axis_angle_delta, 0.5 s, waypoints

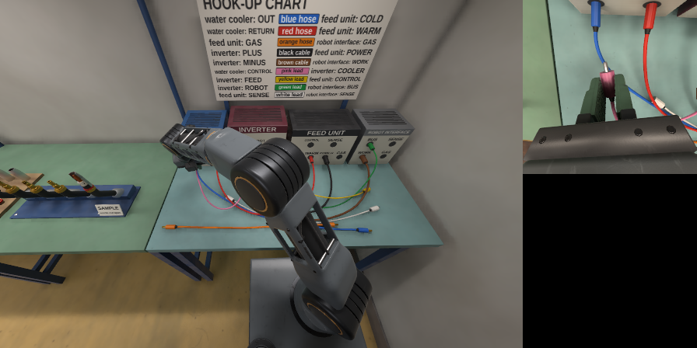R 483 402 143, 38 9 -92, 21 -98 -1, 16. Base. Camera 17 164 628, 65 -2 -76, -3 -100 0

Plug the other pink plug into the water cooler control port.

position: 5.0 -0.4 -0.5; rotation: -0.01 -0.02 -1.00 12.8; gripper: 0.0
base: 0.0 0.0 0.0
